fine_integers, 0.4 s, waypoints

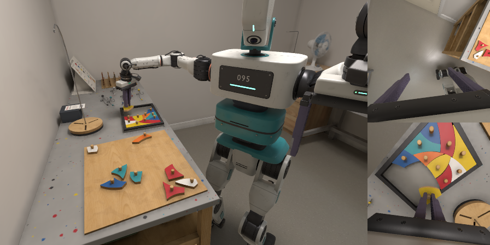R 148 -750 88, 2 -14 -99, 98 18 0, 13. L 409 318 310, 0 0 -100, 0 -100 0, 128. Base. Camera 850 295 573, -69 -57 -46, -63 78 -2
14823,-74967,8782,19441,23213,-1448,1251,40862,31759,31047,31409,17,11,12800,0,0,0

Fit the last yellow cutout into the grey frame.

14963,-75194,7902,19329,23264,-1474,29,40887,31735,31061,31415,17,10,12800,-2,1,2
